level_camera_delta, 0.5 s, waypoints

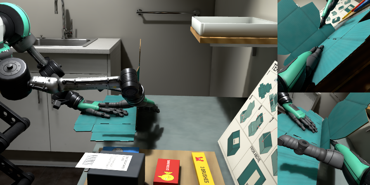R -3 422 1116, 3 99 9, 29 -10 95, 96, tips 122 1 32, 26 144 97, 5 154 102, -18 145 97, -39 121 88. L -132 499 1300, 43 90 -8, -88 44 20, 30, tips 55 -104 74, 27 -143 97, 4 -154 102, -17 -145 98, -40 -123 85. Base. Camera 1245, 0 26 97, 100 -1 0

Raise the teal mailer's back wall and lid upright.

R508513469503504499500t500500500i500500500m500499500r500500501l499502497 L501503501502500506484t501501500i500508508m501509509r500504505l500500500 B500500500
